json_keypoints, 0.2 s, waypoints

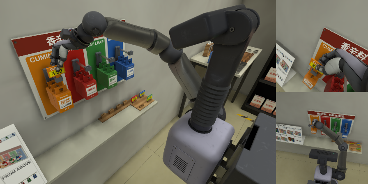R 500 197 1259, 2 46 -89, 99 11 8, 0, tips 13 33 104, 18 47 105, 3 45 105, -10 44 102. Base. Camera -29 380 1522, 53 -61 -58, -73 -68 4
{"arm": {"points": [497.9, 141.2, 1365.4, 490.2, 195.6, 1258.2, 510.4, 197.8, 1259.9], "thumb": [12.8, 33.0, 104.4], "index": [18.0, 46.6, 105.1], "middle": [2.9, 45.4, 105.1], "ring": [-10.3, 43.6, 102.1]}, "base": [0.0, 0.0, 0.000]}

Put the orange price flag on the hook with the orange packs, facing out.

{"arm": {"points": [499.8, 140.7, 1358.9, 491.1, 195.1, 1251.8, 511.0, 197.3, 1253.2], "thumb": [13.6, 39.5, 102.5], "index": [17.6, 43.7, 103.9], "middle": [3.2, 44.6, 105.0], "ring": [-10.7, 42.8, 101.8]}, "base": [-0.1, 0.1, 0.000]}
